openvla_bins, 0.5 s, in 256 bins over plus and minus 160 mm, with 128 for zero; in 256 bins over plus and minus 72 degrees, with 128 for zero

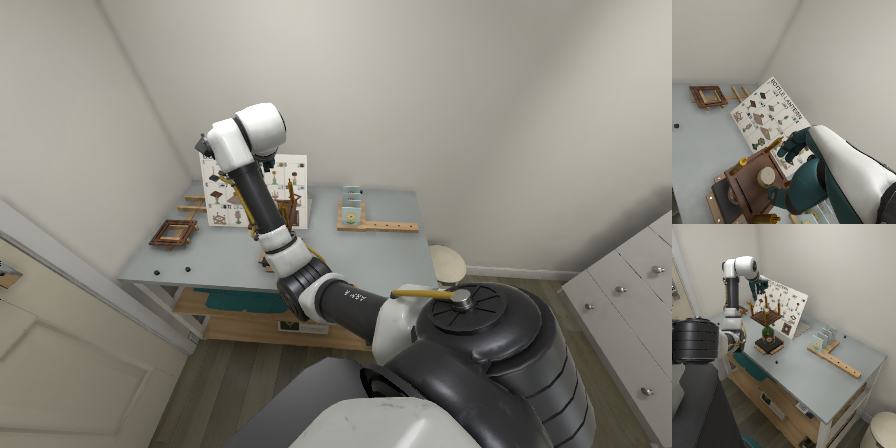R -202 -108 625, -6 66 75, -44 -68 58, 42, tips 15 18 125, 24 75 126, 7 76 125, -10 40 66, -21 39 60. Base. Head -41 46. Camera 1476, 1 -68 -73

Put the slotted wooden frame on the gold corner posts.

128 128 128 128 128 128 111 128 128 128 128 128 128 128 128 128 128 128 128 128 128 128 200 171 128 128 128
